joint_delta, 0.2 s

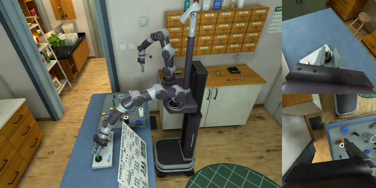R joints 37 3 7 121 0 49 -37, 301 -368 301, 0 0 -100, 0 100 0, 94. L joints 18 68 11 53 -73 23 -84, 672 478 108, 46 55 -70, 77 -64 0, 25. Torso joints 803. Base. Camera 307 1186 1111, 2 -81 -59, -100 2 -6

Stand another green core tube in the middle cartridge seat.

R501500500500500500499500 L500471493527520503478500 B500500500
